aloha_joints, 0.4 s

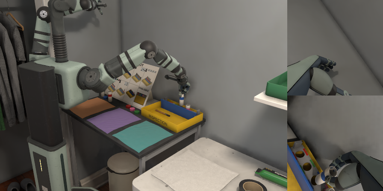R joints 141 42 -9 83 -2 -19 -36, 565 -462 132, 0 10 -99, 100 -5 -1, 18, tips 12 24 104, 20 54 105, 5 55 105, -8 36 47. L joints 169 2 51 77 76 8 9, 547 137 630, 79 18 -58, -44 -49 -75, 80, tips 12 7 104, 18 -85 106, 3 -86 105, -11 -86 102. Torso joints 732. Base. Camera -872 -1075 757, 79 49 -38, 53 -85 0
[2.945, 0.036, 0.898, 1.348, 1.325, 0.133, 0.154, 0.99, 0.012, 0.007, 0.104, 0.018, -0.085, 0.106, 0.003, -0.086, 0.105, -0.011, -0.086, 0.102, 2.454, 0.728, -0.152, 1.449, -0.034, -0.330, -0.630, 0.22, 0.012, 0.024, 0.104, 0.020, 0.054, 0.105, 0.005, 0.055, 0.105, -0.008, 0.036, 0.047, 0.732, 0.000, 0.000, 0.000]

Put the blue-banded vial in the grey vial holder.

[2.945, 0.036, 0.898, 1.348, 1.325, 0.132, 0.154, 0.99, 0.012, 0.007, 0.104, 0.018, -0.085, 0.105, 0.003, -0.086, 0.105, -0.011, -0.087, 0.102, 2.415, 0.738, -0.142, 1.448, -0.049, -0.298, -0.635, 0.04, 0.013, 0.034, 0.101, 0.019, 0.050, 0.104, 0.005, 0.050, 0.104, -0.008, 0.036, 0.047, 0.732, 0.000, 0.000, 0.000]
